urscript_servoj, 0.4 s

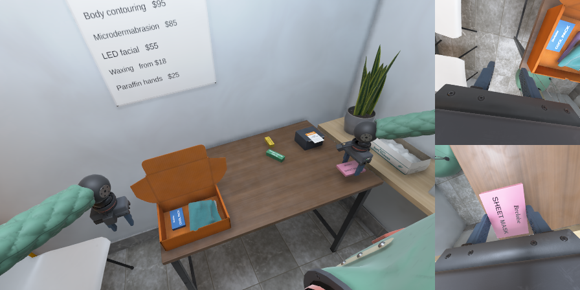R joints 63 84 -94 120 70 -65 -40, 522 -512 87, 0 0 -100, 99 -17 0, 69. L joints 100 77 -120 115 83 -71 34, 622 492 197, 0 0 -100, -9 -100 0, 50. Torso joints 816. Base. Camera 100 245 856, 74 -22 -64, -37 -92 -12
servoj([1.0944, 1.4650, -1.6382, 2.0959, 1.2297, -1.1312, -0.6950]) # right
rq_move(95) # right
servoj([1.7437, 1.3385, -2.0867, 2.0124, 1.4532, -1.2344, 0.5957]) # left
rq_move(140) # left
set_torso([0.816])
set_base([0.000, 0.000, 0.0000])

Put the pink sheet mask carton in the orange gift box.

servoj([1.1567, 1.3531, -1.6472, 2.1534, 1.2128, -1.2220, -0.3327]) # right
rq_move(99) # right
servoj([1.7430, 1.3384, -2.0871, 2.0124, 1.4526, -1.2333, 0.5959]) # left
set_base([0.000, 0.000, -0.0004])
